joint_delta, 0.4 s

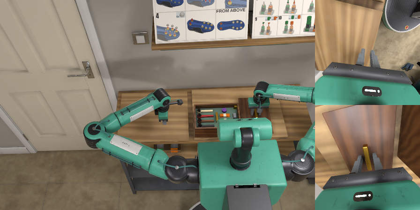R joints 96 43 -112 106 -91 72 64, 556 -203 48, 0 0 -100, 2 100 0, 33. L joints 108 68 -107 126 95 -85 -34, 456 316 156, 0 0 -100, -100 1 0, 17. Torso joints 588. Base. Camera -534 214 1637, 59 8 -80, 1 -100 -9

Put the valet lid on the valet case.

R497499499499498498500467 B500500500
